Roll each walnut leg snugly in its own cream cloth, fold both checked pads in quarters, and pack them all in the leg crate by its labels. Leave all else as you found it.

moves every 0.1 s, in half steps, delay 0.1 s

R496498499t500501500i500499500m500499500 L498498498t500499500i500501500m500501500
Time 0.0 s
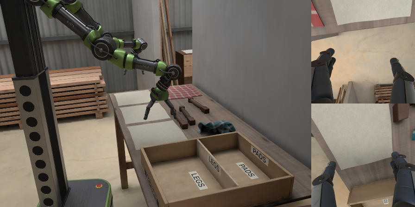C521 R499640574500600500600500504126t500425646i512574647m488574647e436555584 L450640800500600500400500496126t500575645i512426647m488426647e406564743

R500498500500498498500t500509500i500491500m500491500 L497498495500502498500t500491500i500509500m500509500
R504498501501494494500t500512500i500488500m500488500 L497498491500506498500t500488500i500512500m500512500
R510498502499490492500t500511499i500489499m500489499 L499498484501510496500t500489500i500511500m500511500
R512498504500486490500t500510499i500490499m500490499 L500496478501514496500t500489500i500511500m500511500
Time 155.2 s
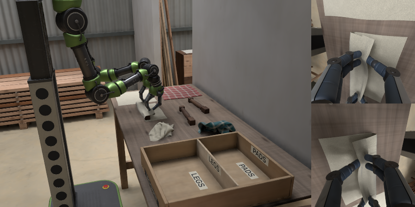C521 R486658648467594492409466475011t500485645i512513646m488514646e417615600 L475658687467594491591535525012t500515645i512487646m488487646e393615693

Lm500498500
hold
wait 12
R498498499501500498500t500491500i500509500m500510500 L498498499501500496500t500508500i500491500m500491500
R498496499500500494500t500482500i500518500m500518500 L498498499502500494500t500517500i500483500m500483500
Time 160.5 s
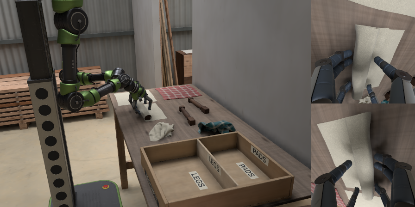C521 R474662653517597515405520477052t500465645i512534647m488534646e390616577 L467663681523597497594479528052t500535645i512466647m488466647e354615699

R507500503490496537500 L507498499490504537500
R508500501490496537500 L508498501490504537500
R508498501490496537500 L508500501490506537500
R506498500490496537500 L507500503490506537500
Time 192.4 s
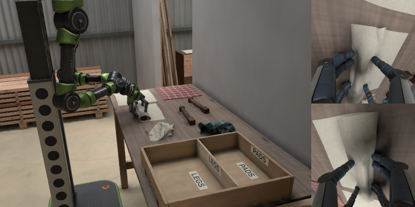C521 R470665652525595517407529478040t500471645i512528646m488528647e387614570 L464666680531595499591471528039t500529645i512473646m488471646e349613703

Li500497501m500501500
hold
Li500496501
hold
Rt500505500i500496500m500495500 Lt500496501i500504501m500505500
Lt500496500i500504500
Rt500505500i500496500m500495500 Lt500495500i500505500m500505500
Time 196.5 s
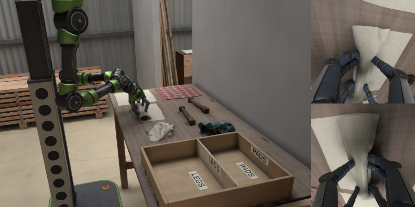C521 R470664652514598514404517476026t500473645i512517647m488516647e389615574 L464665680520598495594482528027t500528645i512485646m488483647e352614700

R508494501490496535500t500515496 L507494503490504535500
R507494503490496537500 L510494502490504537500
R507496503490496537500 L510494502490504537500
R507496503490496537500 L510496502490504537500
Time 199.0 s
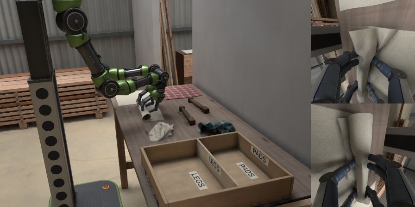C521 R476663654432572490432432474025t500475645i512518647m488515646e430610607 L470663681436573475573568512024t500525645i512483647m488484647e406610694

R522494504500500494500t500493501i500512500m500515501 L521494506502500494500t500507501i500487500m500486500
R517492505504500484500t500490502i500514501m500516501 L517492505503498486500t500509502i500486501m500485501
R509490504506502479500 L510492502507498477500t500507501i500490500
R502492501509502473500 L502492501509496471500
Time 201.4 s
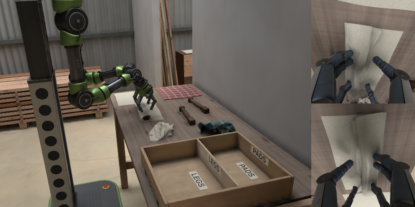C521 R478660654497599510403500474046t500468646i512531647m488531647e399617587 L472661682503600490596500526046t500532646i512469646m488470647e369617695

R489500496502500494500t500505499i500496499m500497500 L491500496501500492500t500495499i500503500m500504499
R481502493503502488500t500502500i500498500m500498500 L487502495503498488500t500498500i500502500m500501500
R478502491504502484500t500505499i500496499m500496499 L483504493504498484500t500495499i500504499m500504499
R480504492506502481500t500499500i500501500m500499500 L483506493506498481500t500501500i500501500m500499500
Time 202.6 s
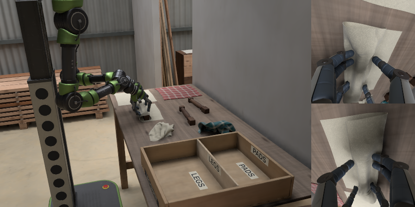C521 R474665652523596516406526478042t500470645i512529646m488529646e389615574 L469665680529596498592473528042t500530645i512471646m488471646e354615700

hold
hold
Li500499501
R498500499
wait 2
Rt500504500i500495500m500495500 Lt500496500i500504501m500505500
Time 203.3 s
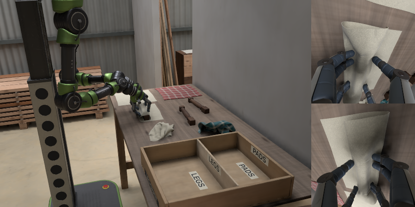C521 R474665653525595517407529477042t500470645i512529646m488529646e388615573 L469665680531595499592471528042t500530645i512472646m488471646e353615701

hold
Rt500504500i500495500m500495500 Lt500496500i500504500
Rt500504500i500495500m500495500 Lt500496500i500505500m500505500
Rt500504500i500495500m500495500 Lt500496500i500505500
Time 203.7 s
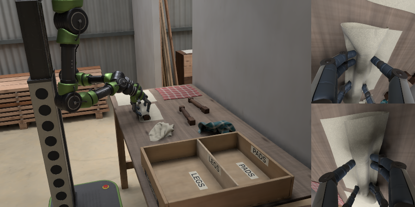C521 R474665653525595517407529477033t500474645i512524646m488524646e388615573 L469666680531595499592471528033t500526645i512476646m488476646e353615701

Rt500505500i500495500m500495500 Lt500496500m500505500
Rt500505500i500495500m500495500 Lt500496500i500505500m500505500
Rt500501500i500494500m500495500 Lt500495500i500505500
Rm500494499 Lt500499500i500505500m500506500
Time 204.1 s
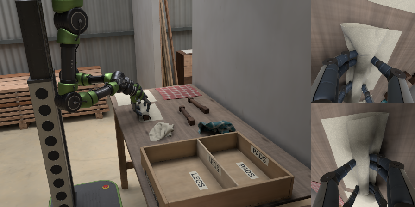C521 R474665653525595517407529478029t500475646i512522647m488521647e388615573 L469666680531595499592471528029t500524646i512480647m488478647e353615701

Ri500493499m500493499 Li500506499m500507499
Ri500492499m500493499 Li500507499m500508499
Rt500502499i500492499m500493499 Li500507499m500508499
Ri500492499m500493499 Lt500497499i500507499m500508499
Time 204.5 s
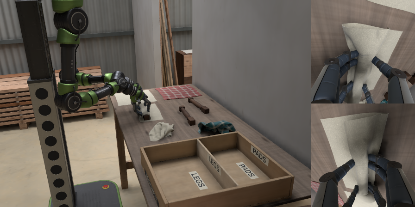C521 R474665653525595517407529478029t500472646i512518648m488517648e388615573 L469666680531595499592471528028t500527646i512483647m488480648e353615701

Rt500503499i500497499m500493499 Lt500497499i500507499m500503499
Rt500502499m500492499 Lt500497499i500508499
Rm500492499 Lt500497499i500505499
Rt500507498i500493497m500494497 Lt500492498i500506497m500507498
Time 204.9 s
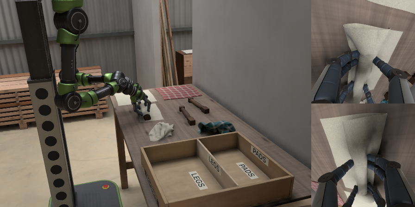C521 R474665653525595517407529477029t500470646i512516648m488515648e388615573 L469666680531595499592471528028t500529646i512485648m488482648e353615701

Rt500512497i500490497m500491496 Lt500487496i500510495m500510496
Rt500517495i500487495m500487494 Lt500483495i500513495m500513496
Lm500513495
hold
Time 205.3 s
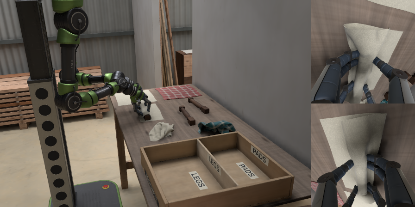C521 R474665653525595517407529477028t500470646i512515647m488515648e388615573 L469666680531595499592471528028t500528646i512485647m488482647e353615701

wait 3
R498496499499500502500 L500498500499500502500
R498494499498500506500 L499496502498500506500
R501492498497500512500 L499492502497500512500
R501490498496500516500 L499490502496500516500i500513495
R501488498494498521500 L500488500494502521500
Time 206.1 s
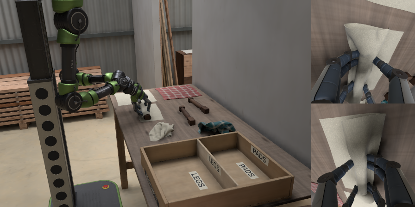C521 R474665653522596516406526477028t500470646i512515647m488515648e389615574 L469665680528596498592474528028t500528646i512485648m488482647e354615700

R499486497492496525500 L500488500494502526500
R499486497492496531500 L499486502492504531500
R498486499491496533500m500488495 L500486500491504533500
R498488499490496535500 L499488502491504533500
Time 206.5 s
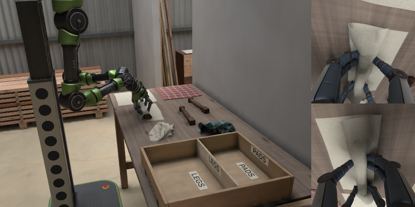C521 R473663652509599513404512475028t500470646i512515647m488514647e392616579 L469664680514599494595488527028t500528646i512485647m488482647e360616698

R496490499490496535500 L498488499491504533500
R496490499490496535500 L498490499490504535500
R496492499491496533500 L498490499490504535500
R498494499491496533500 L498492499490504535500
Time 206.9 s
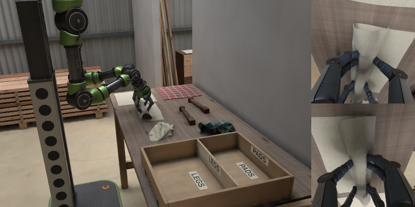C521 R473662652489599508404491474028t500470645i512515647m488514647e399617586 L468662680495599488596508525028t500528646i512485647m488483647e369617695

R498496499490494535500 L498494499491504533500m500513496
R498496499490494535500 L498496499491504533500
R496496499490494535500 L498498499491504533500
R496498499491496533500 L498500499491504533500
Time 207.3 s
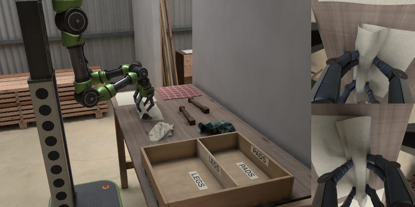C521 R472661652469595502408471472027t500470645i512516647m488514647e407616593 L467661680475595483593528522027t500528646i512485647m488483647e380616694

R496500499491496533500 L496500500491502533500
R496502499491496533500 L496500500490504535500
R496502499490496535500 L496502499491504533500
R496502499491496533500 L498504499491504533500
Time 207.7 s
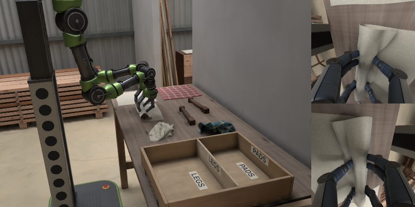C521 R472661652451587496416452473027t500470645i512516647m488513647e415615598 L467662680456587479586547519027t500528646i512485647m488484647e390615694

R496504499492496531500 L496504499492502531500
R496504499493496527500 L496504499491502527500
R496504499495496524500 L496504499494502521500
R496502499495496517500 L496502500495502517500
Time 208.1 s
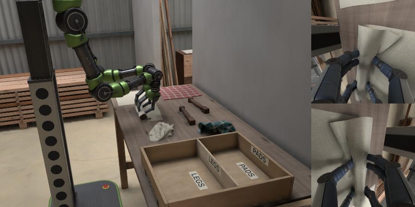C521 R471662652436576491427436474027t500470645i512516647m488513647e422613603 L466662680441577476576563515026t500528646i512485647m488484647e399613694

R496500499497498512500 L496502500497502512500
L497500501497502507500
hold
R498498499499498502500
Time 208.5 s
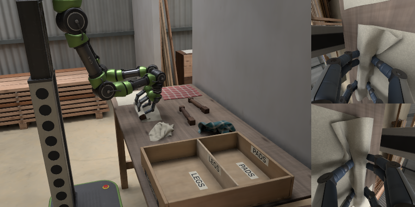C521 R471662652430571489433430475027t500470645i512515647m488513646e426612605 L465663680434571475571570512025t500527645i512485647m488485647e403612694

hold
hold
hold
R504496500t500514496i500490496m500492497 L504496501t500487496i500510496m500508497
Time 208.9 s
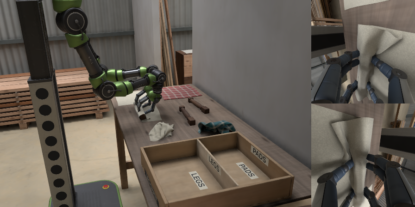C521 R471662652429570488434429475027t500470645i512515647m488513646e426612605 L465663680434570474570570512024t500526645i512485647m488485647e403611694

R510492502501500498500t500508498i500500498m500503499 L510492502501500498500t500495498i500499498m500499498
R514490503501500496500t500501499i500511499m500514500 L516490504501500496500t500503500i500488499m500488500
R516490504504502491500t500497500i500515500m500518500 L516488504503500493500t500506500i500485499m500485500
R510490502505502483500m500515501 L510490502504498484500t500508501i500486501
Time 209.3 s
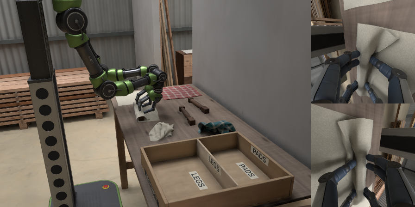C521 R472661652430570488434430475024t500475644i512517646m488516646e427611606 L467662680434571475571570512024t500524644i512483646m488483646e405611694

R502492501507502477500 L502490501507498477500
R496492499507502471500 L496492499507496471500
R492494499508504469500 L493492497508496469500i500499500
R492494499508504469500 L494494498508496469500
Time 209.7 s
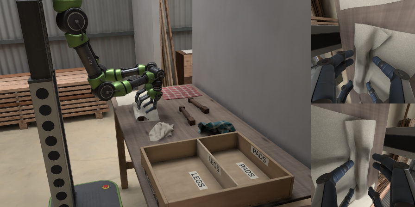C521 R474660652438578492426439473044t500469645i512530647m488530647e423613604 L469661681443579476578561515045t500532645i512470647m488470647e400612694

R492496499508504469500 L494496498508498469500
R494496498508504469500 L494496498508498469500
R494498498508502469500 L492496499508498469500
R493498497508502469500 L492496499508496469500
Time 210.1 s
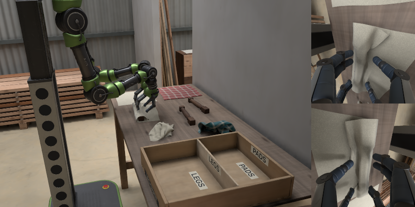C521 R473660652454589497415455473045t500468645i512530647m488530647e415615599 L468660680459589479587545519045t500532645i512469647m488469647e390615694

R490496498508502469500 L492498499508496469500
R490496498510504470500 L491498496508496469500
R490498498510504470500 L491498496508496469500
R489498496508504469500 L488498497508498469500
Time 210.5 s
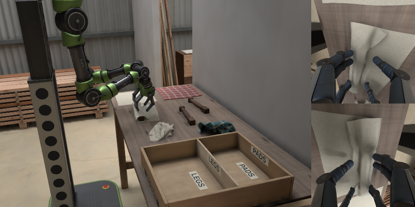C521 R472660652470596502408472472045t500468645i512530647m488530647e406616593 L468660680476596483593528523046t500532645i512469647m488469647e380616694

R487498495507502471500 L488498497510498470500
R486498497507502473500 L488498497509498471500
R488500497507502477500 L489498496507496477500
R490500498506502481500 L490500498505498483500
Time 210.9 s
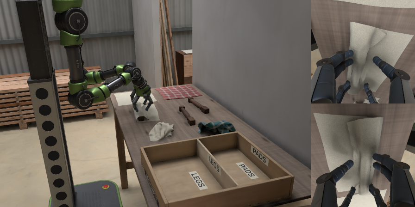C521 R471660652487599507404490473045t500468645i512530647m488530647e398617586 L467660680493599488596510525046t500532645i512469647m488469647e369617695

R494500498503502486500 L493500497503498486500
R496498499
R498498499501500496500
hold
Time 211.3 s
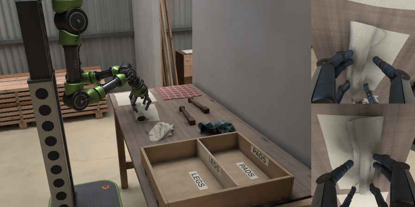C521 R470660652496600509404499474045t500468645i512530647m488530647e394616582 L466660680502600490596501526046t500532645i512469647m488469647e364616696

L498498499
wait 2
R494500498499502502500t500502500i500498500m500498500 L496498499499502502500t500498500i500502500m500502500
R493500497500504504500t500506499i500495499m500495499 L496500499499506504500t500494499i500505499m500505499
R491502496498508510500t500502500i500498500m500498500 L494502498497510507500t500498500i500502500m500502500
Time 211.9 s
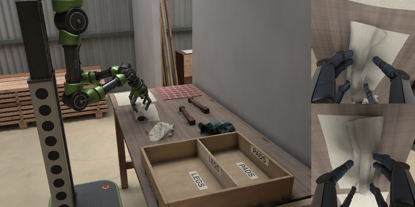C521 R470660651497599510404499474044t500469645i512530647m488530647e394616582 L465660680502600490596500526045t500532645i512470647m488469647e363616697

R490504494497510512500t500499500i500501500m500501500 L495504496497512512500t500501500i500499500m500499500
R491506494497512514500t500497501 L493506495497514514500i500498500
R491508494496512516500 L493508495496514516500m500499500
R494510498495508517500 L494510498498512516500
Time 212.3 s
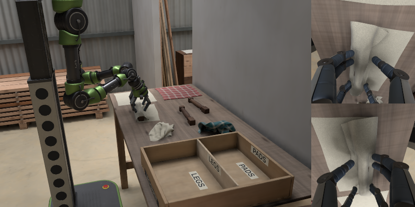C521 R469660651491599509403493479042t500470645i512529646m488529646e395616583 L465661679496599489598506520042t500530645i512471647m488471646e366617696

R496512499497504518500 L498510499497508518500
R498516499496500520500 L498514499496504520500
R498516499496500520500 L500516500496504520500
R500516500498498516500 L498516499498502516500
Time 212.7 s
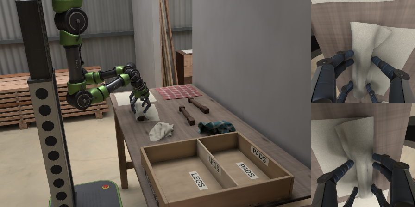C521 R468663650481598507403482482043t500469646i512529646m488529646e398617586 L464663679485598488598517515043t500531645i512470646m488471646e371617695

R498512499499498513500 L500512500497502512500
L498508499499500508500
hold
hold
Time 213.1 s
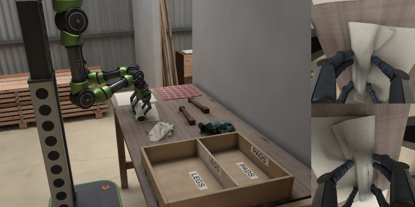C521 R468665650473596506405474482043t500469646i512529646m488529646e401617588 L464665679477596486596525513043t500531645i512470646m488471646e375617694

R498500499
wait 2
Rt500505500i500495500m500495500 Lt500496500i500505500m500505500
hold
Rt500505500 Lt500496500
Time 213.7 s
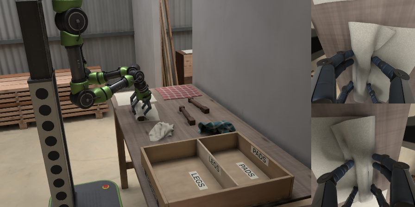C521 R468665650473596506405474482041t500470646i512529646m488529646e401617588 L464665679476596486596526513041t500530645i512471646m488472646e375617694

Rt500505500i500496500m500495500 Lt500496500i500505500m500504500
Rt500505500i500496500 Lt500496500i500505500m500504500
Rt500505500i500496500m500496500 Lt500496500m500504500
Rt500506500i500495500m500496500 Lt500496500i500505500m500504500
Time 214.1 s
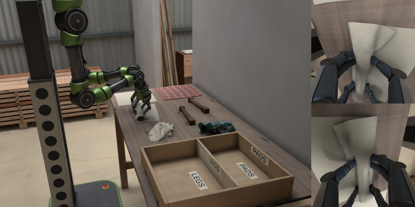C521 R468665650473596506405474482030t500476646i512523646m488523646e401617588 L464665679476596486596526513031t500524645i512477647m488477646e375617694

Rm500495500 Lt500496500i500505500m500505500
Rt500502499i500494500 Lt500495500i500506500
Ri500493500m500494500 Lt500499500i500507500m500506500
Ri500493499m500493499 Li500508499m500507499
Ri500492499m500493499 Lt500499499i500503498m500508499
Rt500503499i500491499m500492499 Lm500508499
Rt500503499i500496499m500496499 Lt500496498i500505498m500504498
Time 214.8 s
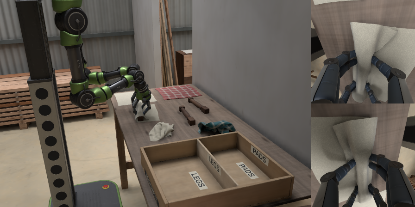C521 R468665650473596506405474482029t500474646i512521648m488519648e401617588 L464665679476596486596526513029t500526646i512480647m488480648e375617694

Rt500508498i500493498m500494498 Lt500491497i500509498m500508497
Rt500514496i500489496m500490496 Lt500499500i500506500m500503499
Rt500518494i500486495m500487495 Lt500498499i500502499
Lt500492498i500506498m500508498
Lt500487496i500510496m500512496
Lt500485496i500511496m500513496
hold
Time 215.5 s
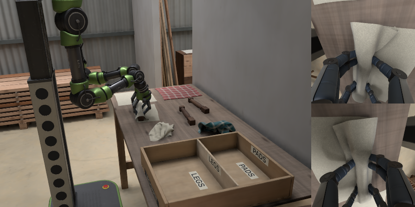C521 R468665650472596506405474482028t500474646i512520648m488518647e401617588 L464665679476596486596526513029t500526645i512481647m488480647e375617694

hold
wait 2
R496498499499500497500 L498498499501500496500
R496498499500502494500 L496496499500500494500
R492496499501502487500 L493496497503500488500
